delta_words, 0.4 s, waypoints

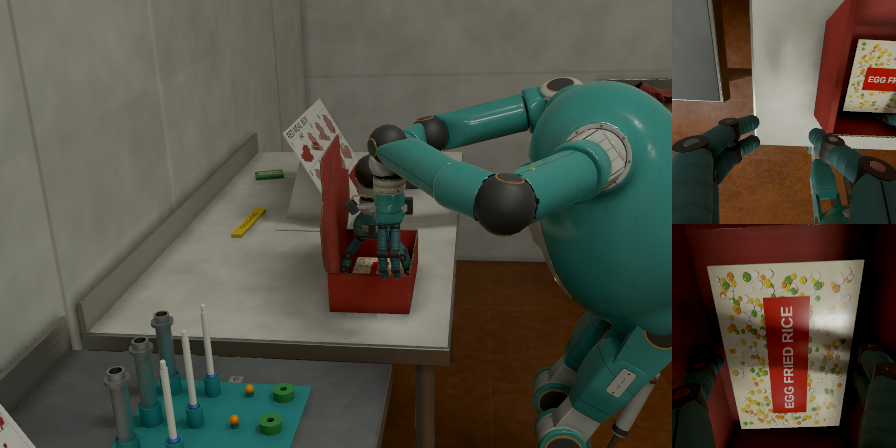R 54 718 1590, 1 100 0, 99 -1 -15, 126, tips 0 -71 146, 12 72 146, -12 72 146. L 79 607 1389, 1 100 0, 17 0 99, 49, tips 0 34 145, 12 -33 146, -12 -32 147. Base. Camera 1548, -2 35 94, 100 5 0

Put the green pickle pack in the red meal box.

R up 112 away 1 close 1t500500500i500498501m500499500 L right 0 open 1t500500500i500500500m500500500 B500500500
